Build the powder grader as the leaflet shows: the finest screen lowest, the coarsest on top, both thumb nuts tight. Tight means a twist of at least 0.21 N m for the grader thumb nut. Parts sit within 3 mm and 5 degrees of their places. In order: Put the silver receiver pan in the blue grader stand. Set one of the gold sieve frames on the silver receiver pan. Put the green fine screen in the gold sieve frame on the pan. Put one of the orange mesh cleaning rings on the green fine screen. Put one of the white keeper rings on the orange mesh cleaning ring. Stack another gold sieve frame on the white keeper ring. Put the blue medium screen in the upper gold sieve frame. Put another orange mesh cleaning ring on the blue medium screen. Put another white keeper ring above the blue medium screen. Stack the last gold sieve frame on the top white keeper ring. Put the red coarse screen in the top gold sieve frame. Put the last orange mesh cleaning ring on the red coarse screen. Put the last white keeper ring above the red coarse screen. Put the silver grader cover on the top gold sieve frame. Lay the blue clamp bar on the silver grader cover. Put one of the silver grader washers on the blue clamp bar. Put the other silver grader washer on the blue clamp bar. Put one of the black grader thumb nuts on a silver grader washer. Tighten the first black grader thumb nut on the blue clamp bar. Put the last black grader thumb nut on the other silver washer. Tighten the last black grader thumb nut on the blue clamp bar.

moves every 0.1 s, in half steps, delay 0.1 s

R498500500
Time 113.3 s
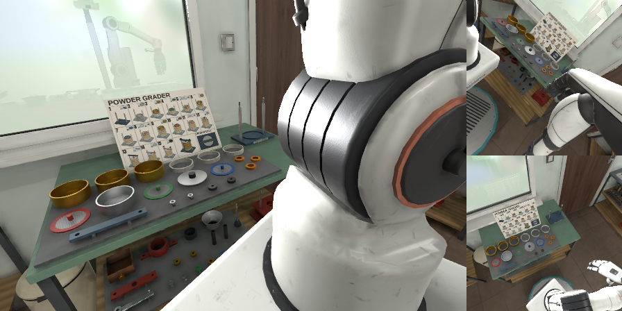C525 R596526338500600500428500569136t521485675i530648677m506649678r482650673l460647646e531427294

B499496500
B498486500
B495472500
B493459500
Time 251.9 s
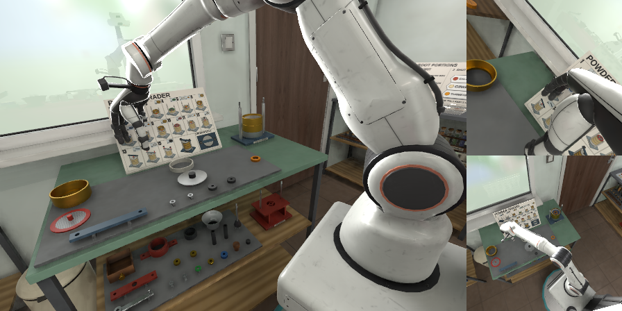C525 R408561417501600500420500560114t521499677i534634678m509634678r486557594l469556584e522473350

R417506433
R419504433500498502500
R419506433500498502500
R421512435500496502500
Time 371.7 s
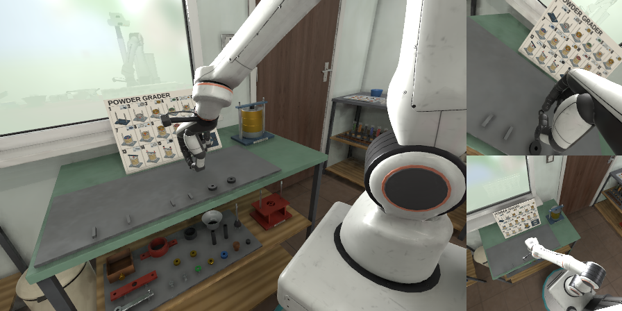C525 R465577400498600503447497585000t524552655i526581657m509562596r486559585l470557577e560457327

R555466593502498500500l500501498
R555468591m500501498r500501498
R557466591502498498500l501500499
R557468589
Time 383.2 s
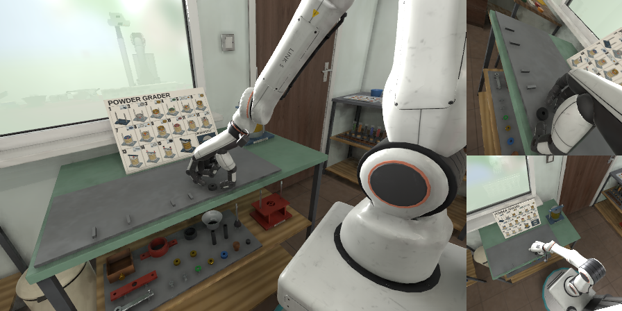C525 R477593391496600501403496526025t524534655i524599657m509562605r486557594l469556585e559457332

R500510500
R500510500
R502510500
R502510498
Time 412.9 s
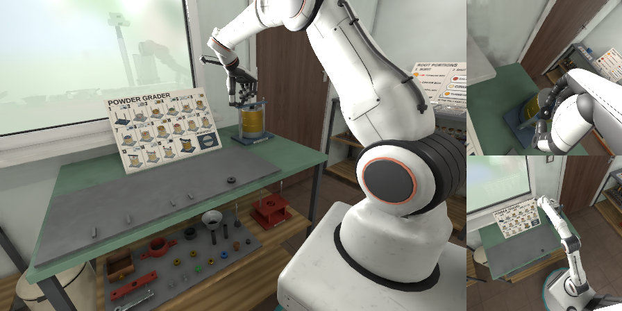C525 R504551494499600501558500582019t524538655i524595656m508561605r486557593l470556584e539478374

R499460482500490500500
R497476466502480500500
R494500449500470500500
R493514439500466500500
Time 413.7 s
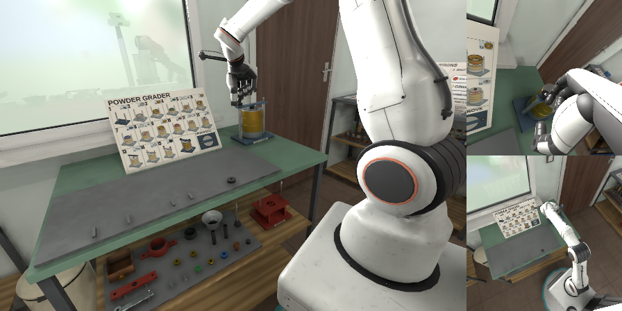C525 R502548478500600502525498597024t524534655i523599657m508562605r486557593l470556584e548465355

R495518439500464502500
R495518437500464502500
R495518439498464502500
R495518439498464502500
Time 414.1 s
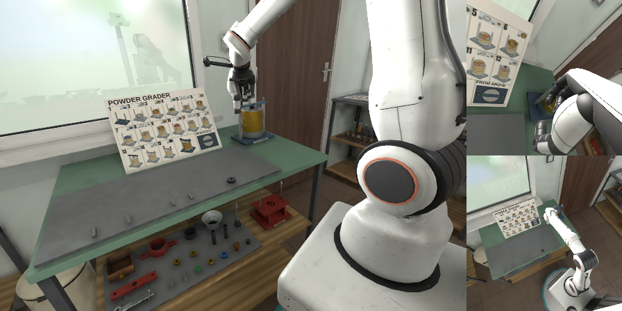C525 R500553465500600503498497600024t524534655i523599657m508562605r486557593l470556584e554460344

R495518441500464502500
R495518441500464502500
R495518441498464502500
R493518441498464502500
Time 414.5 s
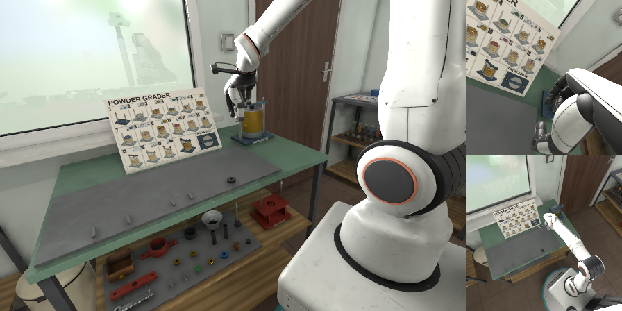C525 R498557452500600503470497595024t524534655i523599657m508562605r486557593l470556584e559458336

R493520441500464502500
R495520441498464502500
R495518441498464502500
R493518441498464502500
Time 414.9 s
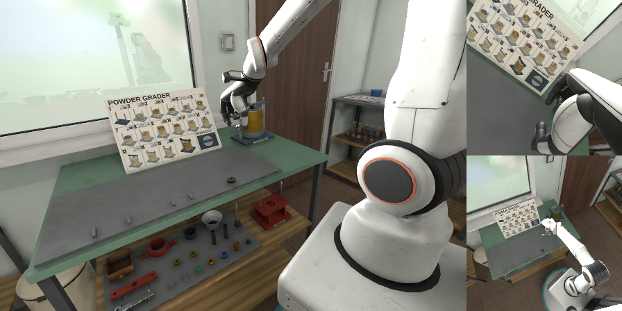C525 R497562438499600504444496583024t524534655i523599657m508562605r486557593l470556584e563457329

R493520439498464502500
R493520441498464502500
R493520441498464502500
R491520441496464502500
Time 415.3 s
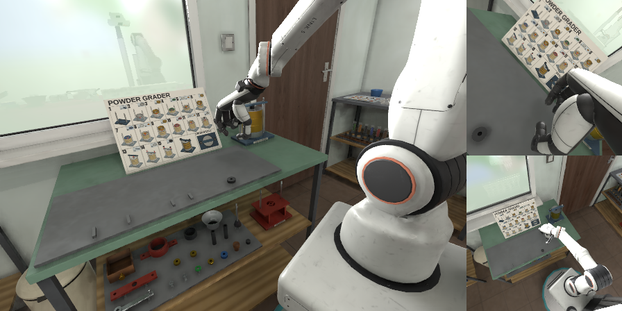C525 R495567425498600504424496565024t524534655i523599657m508562605r486557593l470556584e566456325

R491522439496462502500
R491534437496464502500
R491552435498468502500
R493566443498476502500
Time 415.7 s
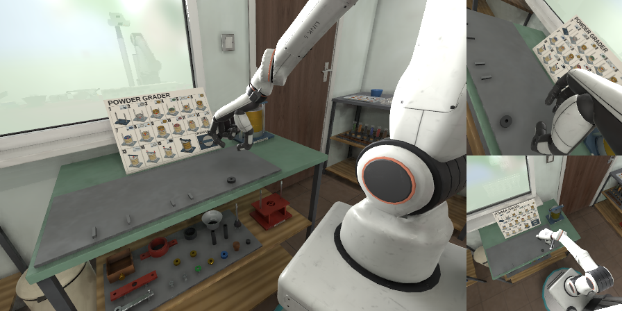C525 R493572412497600503409496542024t524534655i523599657m508562605r486557593l470556584e566456323

R494574453496484502500
R495566465496490502500
R498548478
R499526488
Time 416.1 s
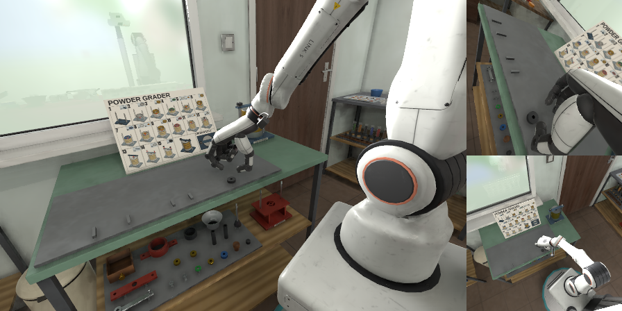C525 R491587402497600502404496529024t524534655i523599657m508562605r486557593l470556584e563457329

R500510496
hold
hold
hold
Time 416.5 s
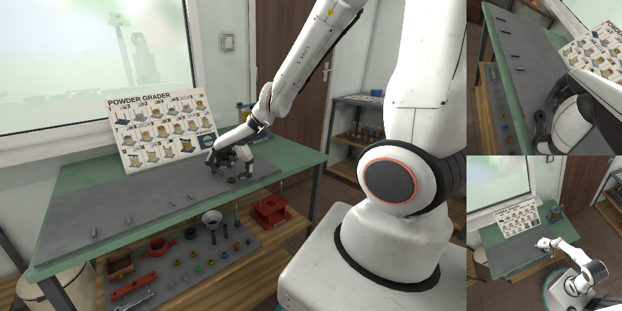C525 R491591400496600501404496529024t524534655i523599657m508562605r486557593l470556584e562457331

hold
R500498500
hold
R500500500
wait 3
R502502500
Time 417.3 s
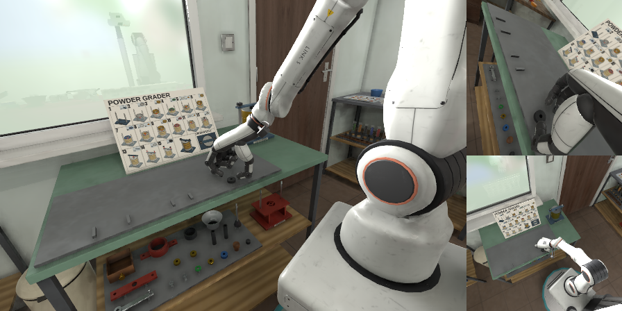C525 R491591400496600501404496529024t524534655i523599657m508562605r486557593l470556584e562457331

R502506498
R502508498
R502508498
R502508498
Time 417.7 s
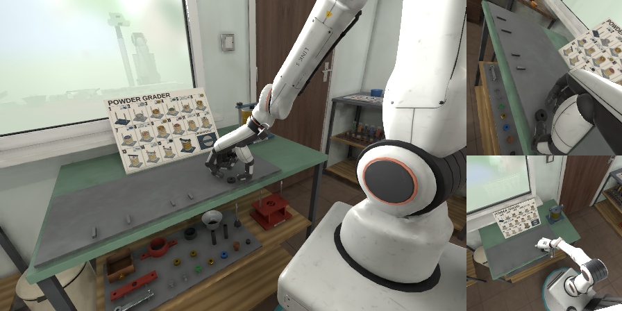C525 R491592400496600501404496529024t524534655i523599657m508562605r486557593l470556584e562457332

R502510498
R502510500
R502510500
R500508500
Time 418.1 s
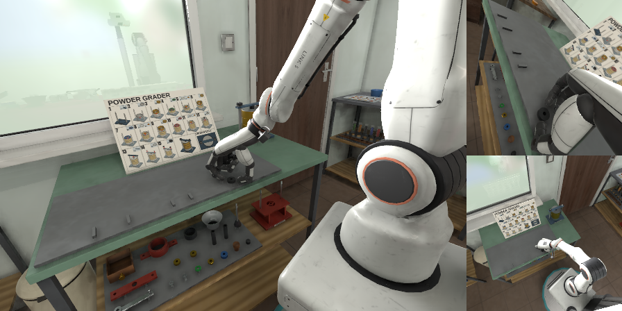C525 R491595400496600501404496529024t524534655i523599657m508562605r486557593l470556584e561457333

R500508500
R500498500
hold
hold
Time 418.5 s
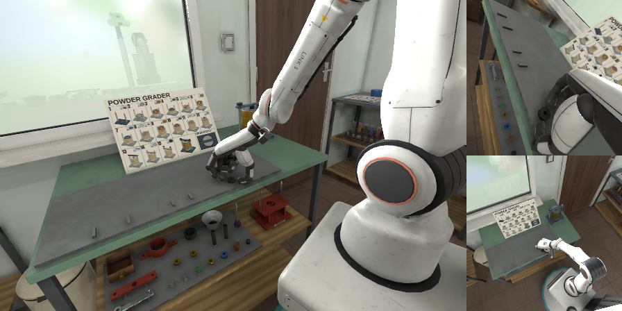C525 R491595400496600501404496529025t524534655i523599656m508562605r486557593l470556584e560457334

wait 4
Rt500506500i500497500
Rt501508500i501495500
Ri501495500
Rt500502500i500495500
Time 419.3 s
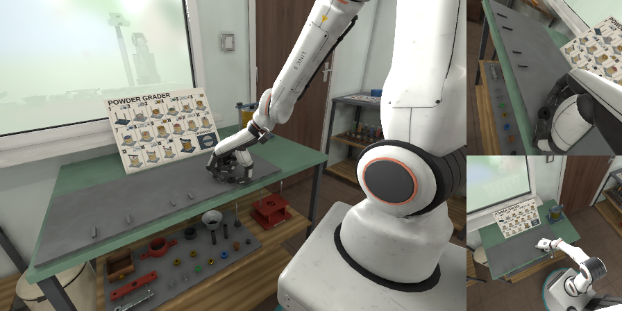C525 R491595400496600501404496529017t524540655i524596657m508562605r486557593l470556584e560457334

Ri500495500
Rt500500499i500495500
Rt500502500i501495500
Rt501503500i501494500
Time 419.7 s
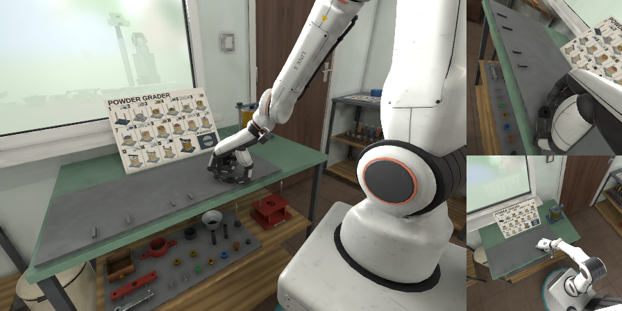C525 R491595400496600501404496529013t524541654i524591657m509561605r486557593l470556584e560457334

Rt500501499i500498498
R502498498t500503498i500496497m500500496r500501497l500500497
Rt501506497i501495497m500500495r500500496l501500496
R500492500r500500496l501501496
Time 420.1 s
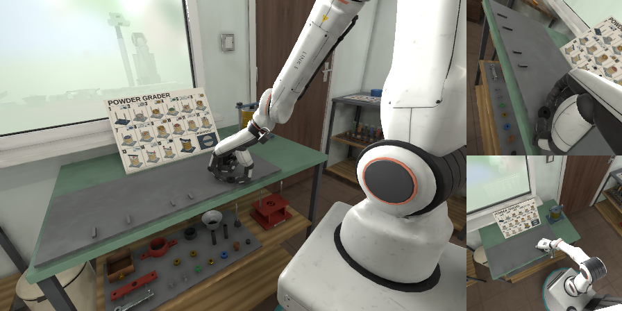C525 R491595400496600501404496529012t524542654i525589656m509561603r486557592l470556583e560457334

R500486500t501507498i501494498m500500495r500500496l501501496
R500476500r500501496
R500470500m500500496r500501496l500501497
R500468500m501500496r500501496l500501497
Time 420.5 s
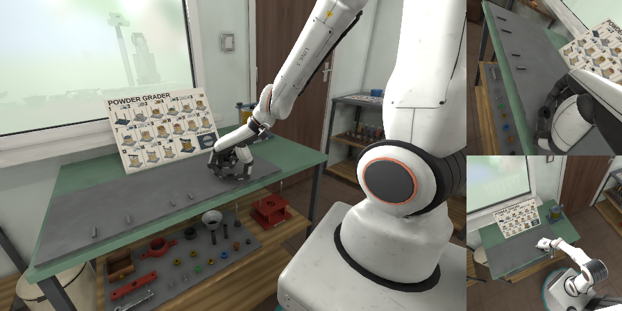C525 R491591400496600502404496529011t524543654i525589656m509561597r486557586l470557578e562457332

R502474500
R502484500m500500496r500501496l500501497
hold
R500500500m500501497r500501497l500501498
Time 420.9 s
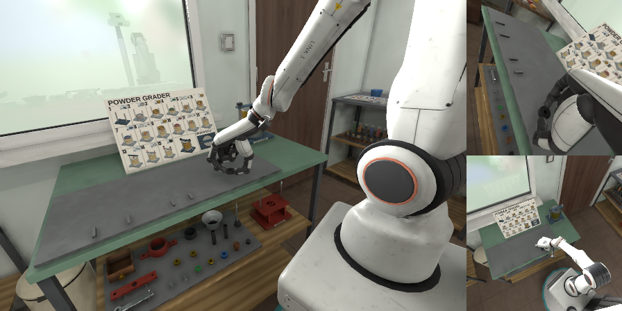C525 R491587400496600501404496529011t524543654i525589656m509562592r486558582l469559574e564457327

hold
R502498502m500502498r499502499
R505488512
R510476525500504500500
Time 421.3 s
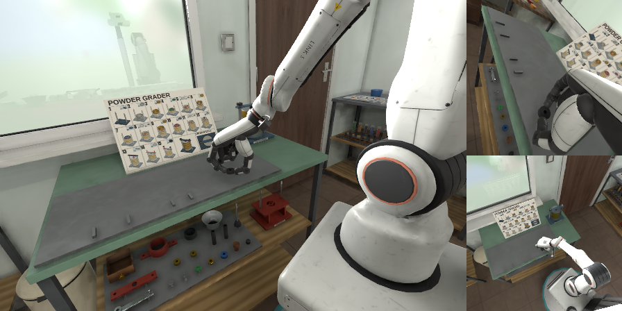C525 R492587401496600501404496529012t524543654i525589656m509563589r486560580l469559573e564457328

R518468550500510500500
R528466573500514500500
R533464587500514500500
R535462589500516500500
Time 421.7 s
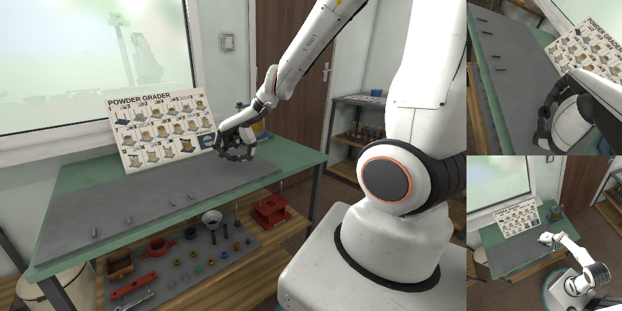C525 R496580413496600501407496536012t524543654i525589656m509564589r485560580l469559573e564457328

R536460593500518498500
R535462591502516498500
R535462591502516498500
R535460591502518500500
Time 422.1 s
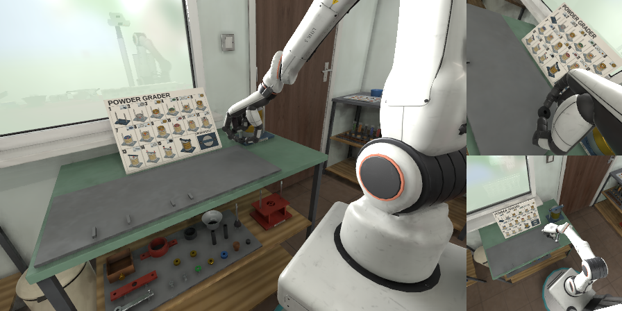C525 R504571433496600502412496547012t524543654i525589656m509564589r485560580l469559573e563457335

R535460591502518500500
R535460591502516498500
R535460589502516498500
R535460589502518500500
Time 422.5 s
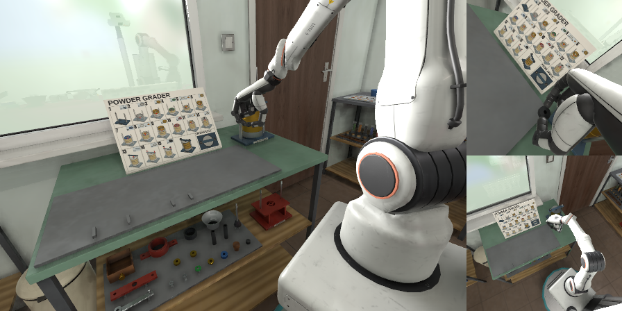C525 R512563453497600501419496558012t524543654i525589656m509564589r485560580l469559573e562459344

R535460591504518500500
R535462591504516498500
R535460591502516498500
R535460591502518500500
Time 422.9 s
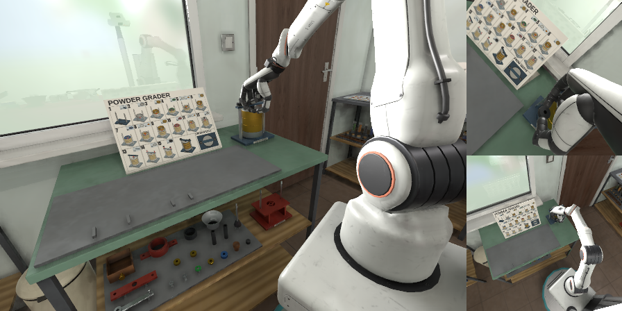C525 R520554474497600502427496568012t524543654i525589656m509564589r485560580l469559573e562462355

R535460591504518500500
R533460589504516500500
R533460589502516500500
R533460589502516498500
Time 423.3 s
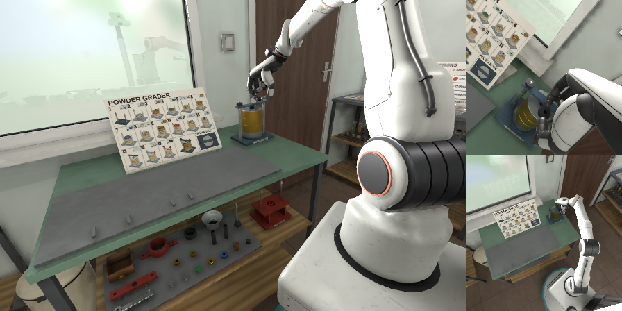C525 R528545494497600502436496577012t524543654i525589656m509564589r485560580l469559573e563468367

R531462583504516498500
R530466577504516500500
R522486554504510500500
R510506527504506500500
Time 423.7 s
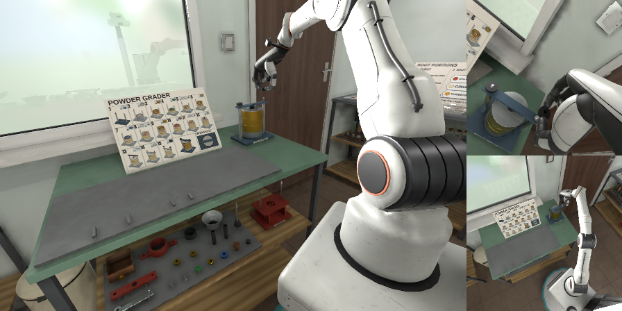C525 R535538512498600502446497584012t524543654i525589656m509564589r485560580l469559573e563478381

R501508508
hold
hold
hold
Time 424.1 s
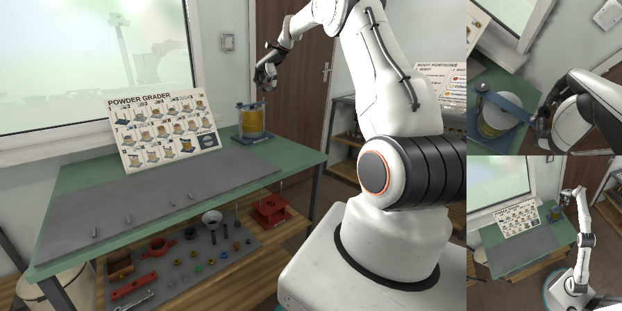C525 R535540514498600504447496585012t524543654i525589656m509564589r485560580l469559573e564481384

hold
hold
R500496496
R500496494
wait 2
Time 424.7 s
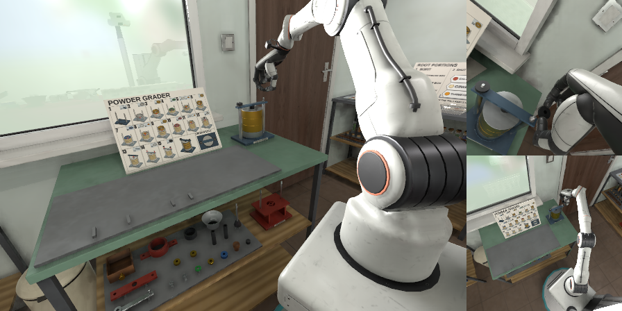C525 R535540514498600504447495585012t524543654i525589656m509564589r485560580l469559573e564480384

hold
R498510494
R499522490498500498500
R499526492
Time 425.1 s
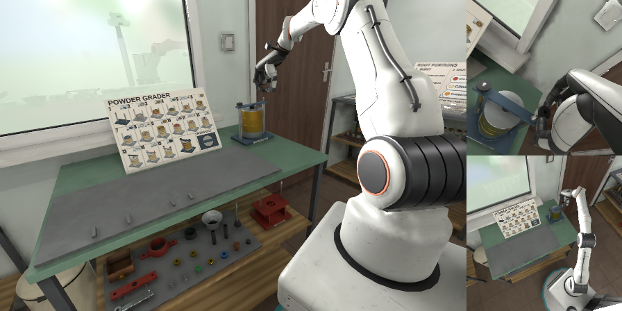C525 R535542513498600504447496585012t524543654i525589656m509564589r485560580l469559573e564480383

R500522494
R500512496
hold
hold
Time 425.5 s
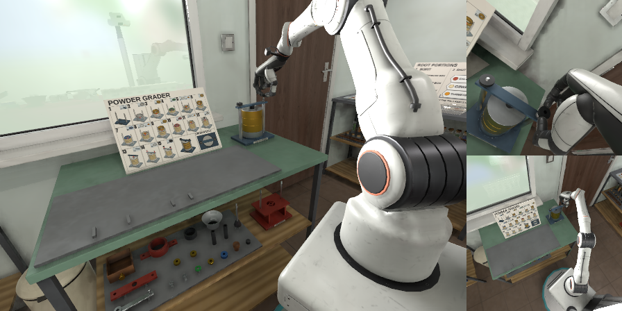C525 R535546513498600503447497585012t524543654i525589656m509564589r485560580l469559573e563480383

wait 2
R500500498
R498502500502500502500
R498502500
R500502500
R502502500
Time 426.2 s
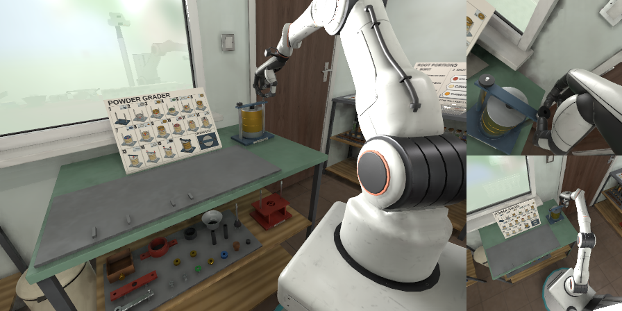C525 R535547513498600504447496585012t524543654i525589656m509564589r485560580l469559573e563480383

R502502500
R500504498
R500508496
R500510494i500495499r500501499
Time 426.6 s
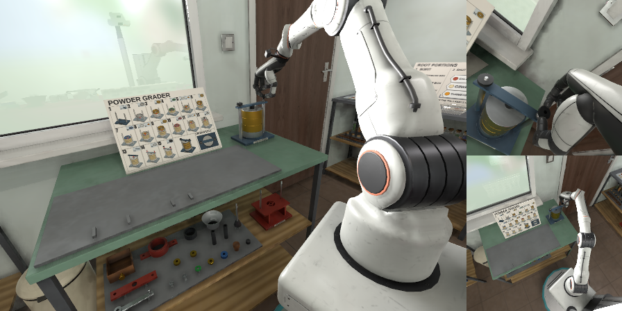C525 R535548514498600504447495585012t524543654i525589656m509564589r485560580l469559573e563480384

R502508494i501494499
R502508496i501494498
R500508496
R500506496i501493497
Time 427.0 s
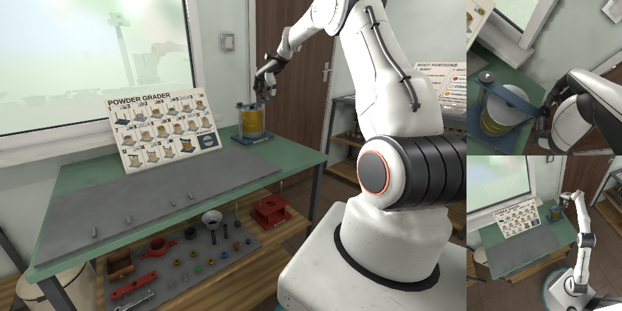C525 R535550514498600504447495585011t524544654i525590657m509564589r486561579l469559573e563480384

R500496496
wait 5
R502496494500502500500t501504498i501495498
R502496494500506500500t500501500i500498500
Rt500499500i500500499
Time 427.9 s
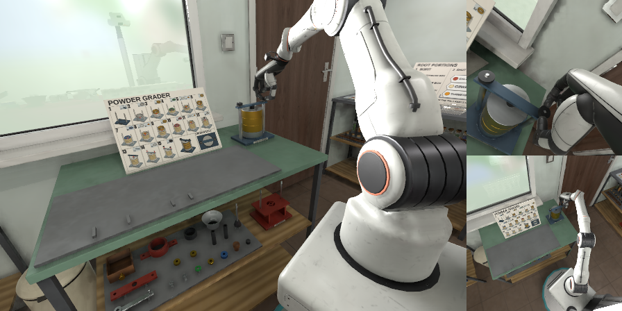C525 R535550514498600504448496585011t524544654i525590657m509564589r486561579l469559573e563480384

Rt500498500i500501500
R502496494t500498500i500501500
R502494494t500497500i500501500
R500494494500496498500t499494500i499505499m500499503r500499502l500499502
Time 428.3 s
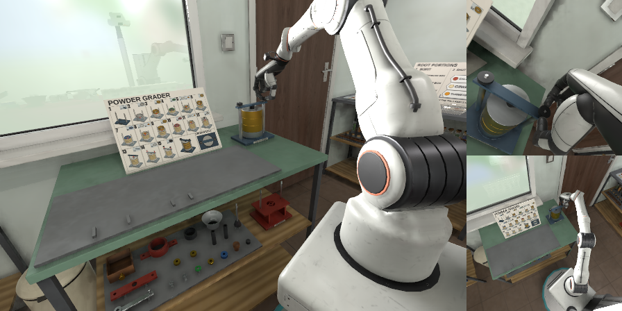C525 R535550513498600504449496586014t524542654i524593657m509564589r486561579l469559573e563480383

R500492494498494498500t498489503i498511500m500499508l500500504
R501492492t496486512i496517511m500497510r500497508l501497507
R503492492t497487519i498513520m500499510r500498506l501499504
R503492490t501490517i500503515m500500508l501498506
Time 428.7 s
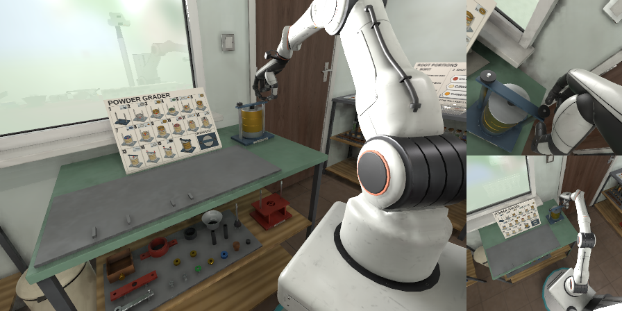C525 R535549513499600503447497585031t522531659i522605661m509562596r486559583l469558577e563480383

R503488490498500500500r500500503l501498504
R503488490t501498503i500501502m500500503r500500503l501498504
R503488490t502499501r500500503l501500502
R503490490498500498500r500500503l501500502
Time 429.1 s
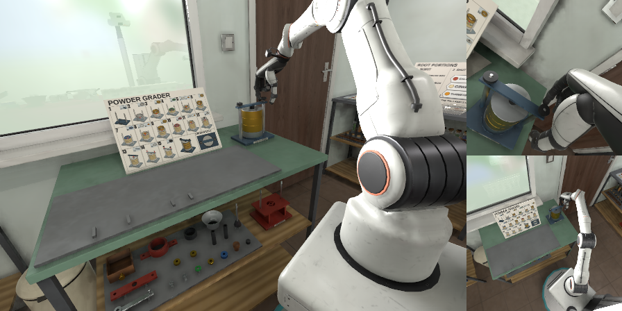C525 R536548511499600502447498585043t523521676i522610677m509562605r486558589l469555583e564479382

R503490490t499499500i500501501r500500503
R501492490
R503492490498500500500
R507494485t499500500
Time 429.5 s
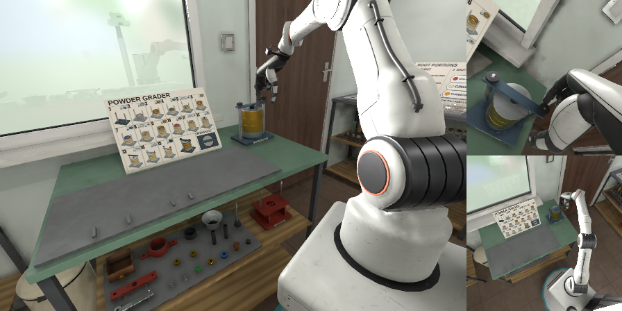C525 R536546509500600501447499585046t522520676i521613678m509561605r486558593l470555585e564478381

R516496481
R529496484
R541498491i500494499
R542498481i500490499
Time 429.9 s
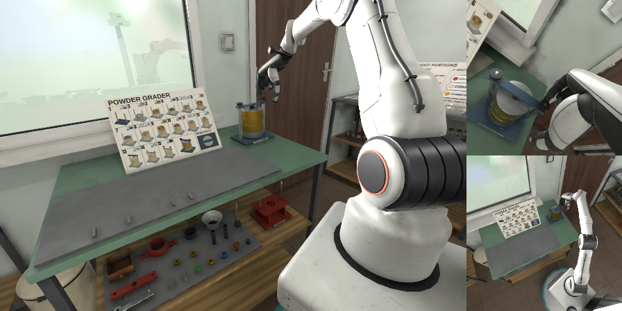C525 R539546507500600500447499585050t521520676i521621678m509561605r486558593l470555585e565476379

R529498464i501487500
R506496454i502487500
R484498455i502490500
R464500471i502496500
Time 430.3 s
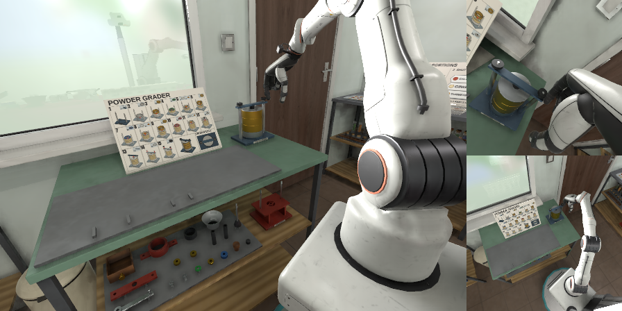C525 R546546501499600501448499585045t521520676i520611678m509561605r486558593l470555585e567472373

R457498490i500503500
R463498513i500506500
R476498528
R497500538i499508501
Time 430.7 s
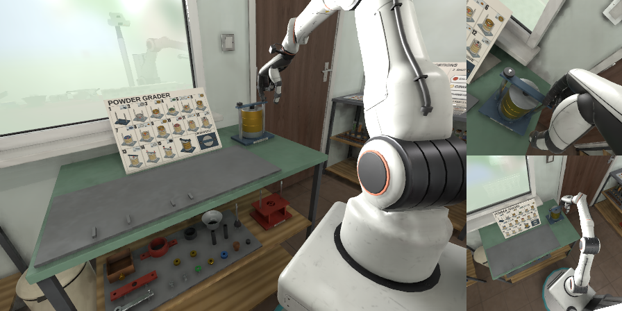C525 R537546499500600500447500585042t522520677i522606677m509561605r486558593l470555585e564471372

R517500540i498509501
R540500529i497510501
R557500513i496506500
R551498486i496496500
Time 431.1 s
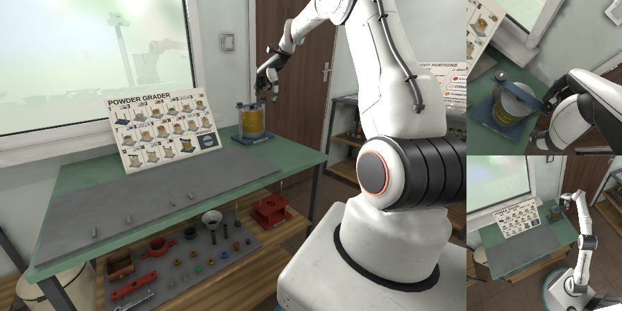C525 R538546506500600500446500584049t522520677i523621678m509561605r486558593l470555585e564476379

R533498465i498491500
R508496456i500489500
R486496457i502489500
R464498469i503492500
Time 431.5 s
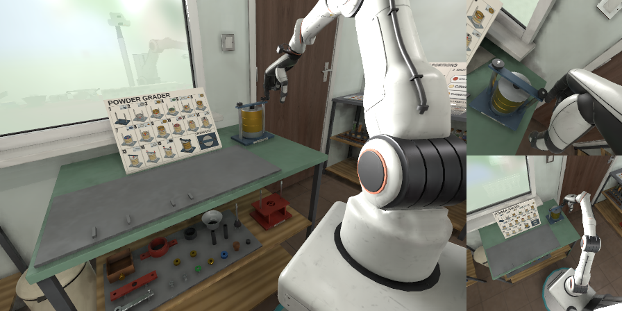C525 R546546502500600501447499585048t521520676i518618678m509561605r486558593l470555585e567472374

R455500488
R463500511i502499500
R473500530i501503500
R495500538i500505500
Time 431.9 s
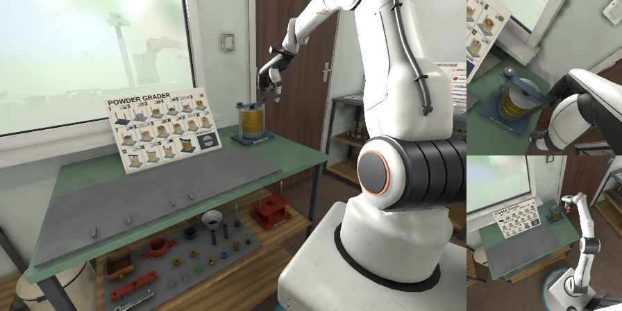C525 R537546499500600500447500585042t521520676i522606678m509561605r486558593l470555585e564471372

R517498540i499510500
R540498527i497512500
R557498515i497512501
R557498489i497500500
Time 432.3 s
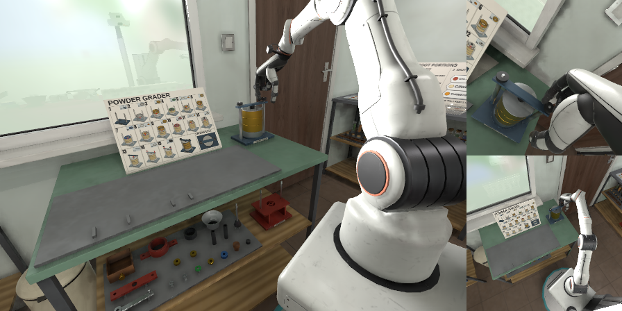C525 R537546506500600499445500584048t522520677i525618678m509561605r486558593l470555585e564476379

R539498465i497491500
R510496455i498487500
R484496455i501487500
R464498469i502491500
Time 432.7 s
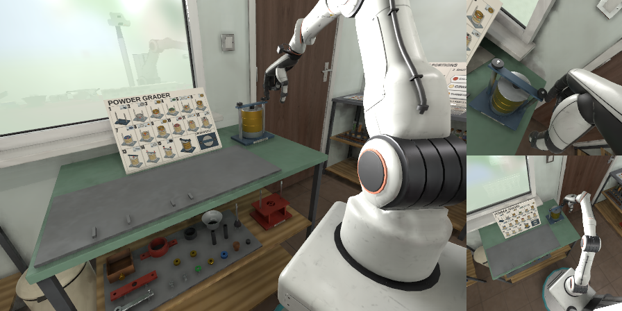C525 R546546502499600501447499585049t521520676i518619677m509561605r486558593l470555585e567472374

R455500488i502496500
R463500513i501500501
R473498530i501504501
R497498538i500507501
